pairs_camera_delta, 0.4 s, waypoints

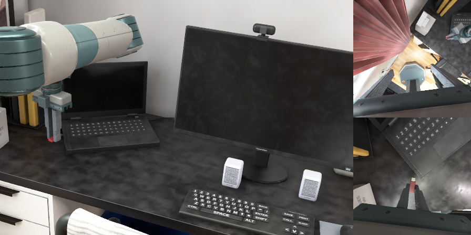R -409 62 1560, -7 89 45, 85 29 -44, 17. L -646 -184 1144, -7 89 44, 89 -14 43, 128. Camera 851, 7 -89 -44

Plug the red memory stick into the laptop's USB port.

R: position x=-20 y=+3 z=+27 rotation rx=-1.4 ry=+21.8 rz=+11.0 grip=-17 | L: position x=+0 y=+0 z=+0 rotation rx=+0.1 ry=+0.0 rz=+0.0
